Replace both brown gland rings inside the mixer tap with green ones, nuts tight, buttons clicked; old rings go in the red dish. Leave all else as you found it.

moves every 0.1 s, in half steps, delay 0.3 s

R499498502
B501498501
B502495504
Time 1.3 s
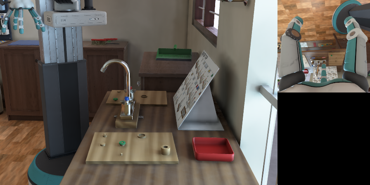C517 R367541631500600500587500548158t500410647i585472647m553573647r447573647l415472647e386418711

B505489509
B508483514
B511477519
B513472523
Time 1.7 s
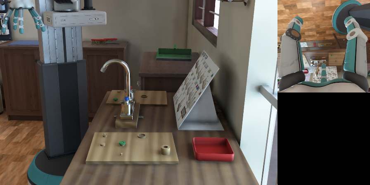C517 R368541630500600500587500549158t500410647i585472647m553573647r447573647l415472647e386418711

B516467527
B518462531
B520457535
B522453539
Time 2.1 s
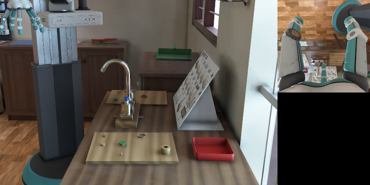C517 R368541620500600500584500554158t500410647i585472647m553573647r447573647l415472647e382418702

B525450542
B527446545
B528443547
B530440550
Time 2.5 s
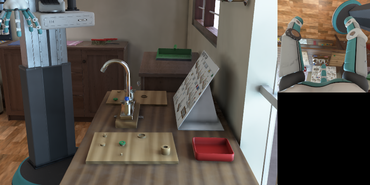C517 R371541602500600500578500563158t500410647i585472647m553573647r447573647l415472647e376418686

B531438552
B532436553
B533435554
R500500500 B534434555
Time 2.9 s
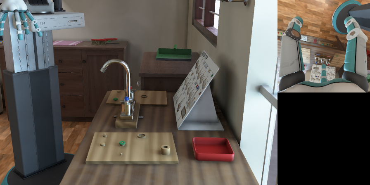C517 R378541578500600500568500574158t500410647i585472647m553573647r447573647l415472647e371418663

B534434556
B533434556
B533434556
B533435555
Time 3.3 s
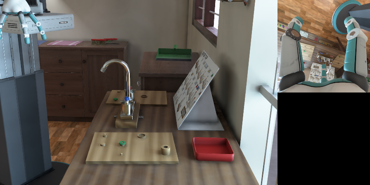C517 R389541552500600500555500584158t500410647i585472647m553573647r447573647l415472647e369418635

B532437553
B531439551
B530440549
B528443547
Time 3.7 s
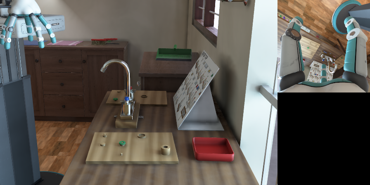C517 R406541529500600500540500592158t500410647i585472647m553573647r447573647l415472647e372418607

B526446545
B524450542
B522454539
B520459535
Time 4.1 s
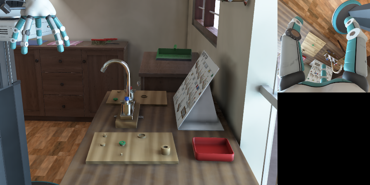C517 R423541510500600500527500596158t500410647i585472647m553573647r447573647l415472647e378418583

B518463531
B516467527
B513472522
B510478518
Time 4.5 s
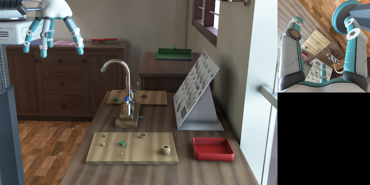C517 R438541498500600500516500599158t500410647i585472647m553573647r447573647l415472647e386418564

B507484514
B505489509
B502494504
hold
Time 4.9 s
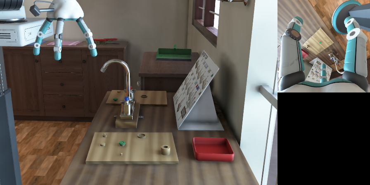C517 R447541492500600500509500600158t500410647i585472647m553573647r447573647l415472647e391418554

hold
hold
hold
hold
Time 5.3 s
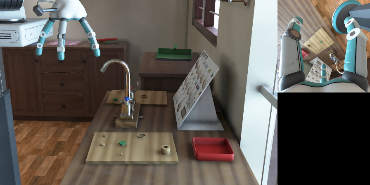C517 R449541491500600500508500600158t500410647i585472647m553573647r447573647l415472647e392418551

R512500525500508500500t500502500i498501500m499498500r501498500l502501500
R529502557500518500500t500506500i494502500m497495500r503495500l506502500
R543504583500526500500t500509500i492503500m495493500r505493500l508503500
R550504595500532500500t500510500i490503500m494492500r506492500l510503500
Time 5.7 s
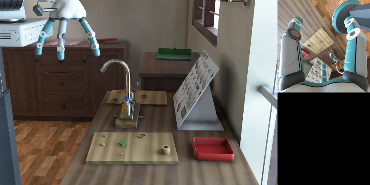C517 R449541492500600500509500600158t500410647i585472647m553573647r447573647l415472647e392418551

R552504600500534500500t500509500i490503500m494492500r506492500l510503500
R550506600501536498500t500507500i490503500m493491500r507491500l510503500
R551506598501536498500t500506500i490503500m494491500r506491500l510503500
R550504600503534499500t500506500i490503500m494491500r506491500l510503500
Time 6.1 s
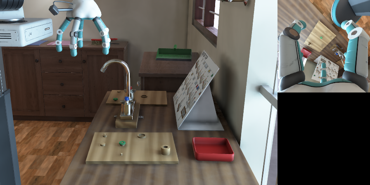C517 R459542509499600500529501596143t500421647i575476647m547564647r453564647l425476647e394418556

R552504600503534499500t500506500i490503500m494491500r506491500l510503500
R553506599501536498500t500507500i490504500m493491500r507491500l510504500
R553506599501536498500t500508500i490504500m493491500r507491500l510504500
R553504599503534499500t500508500i489504500m493491500r507491500l511504500
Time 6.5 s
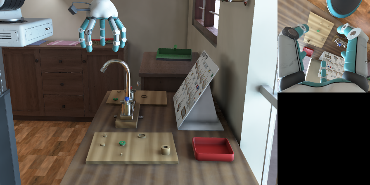C517 R470544531500600500553501585121t500429647i564479647m540554647r460554647l436479647e397417562

R551504598503534499500t500509500i489503500m493491500r507491500l511503500
R550504593503534499500t500509500i489503500m493491500r507491500l511503500
R542504580502528501500t500508500i489503500m493490500r507490500l511503500
R532502562502522501500t500509500i488504500m493490500r507490500l512504500
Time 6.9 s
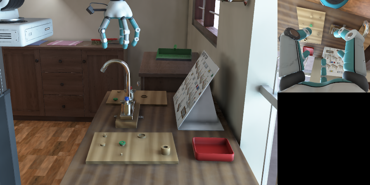C517 R482545552500600499573501569097t500438647i552483647m532543647r468543647l448483647e403419567

R516500533501512498500t500510500i488504500m493490500r507490500l512504500
Rt500511500i488504500m493490500r507490500l512504500
R497498497t500511499i488504499m493490499r507490499l512504499
Rt500511499i494502499m496495499r504495499l506502499
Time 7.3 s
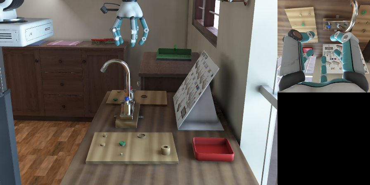C517 R491546568499600499585501553072t500449647i539487647m524533647r476533647l461487647e410422571

Rt500512500i494502500m496495500r504495500l506502500
Rt500512500i496501500l504501500
Rt500511500m498497500r502497500
Rt500503499i494502498m496494498r504494498l506502498
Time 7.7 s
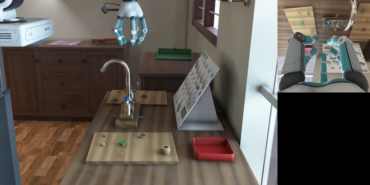C517 R491546569500600500585500553048t500462646i528491646m517523646r483523646l473491646e410422572

Rt500501500i499500500m499499500r501499500l501501500
Rt500502500
R497498497t500504499i497501499m498498499r502498499l503501499
R495498496t500501500i501500500m501501500r499501500l499500500
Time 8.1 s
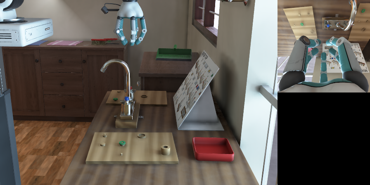C517 R491546569500600500585500553033t500473646i523492646m514519646r486519646l477492646e410422572

Rt500501500
Rt500500501l498499501
hold
hold
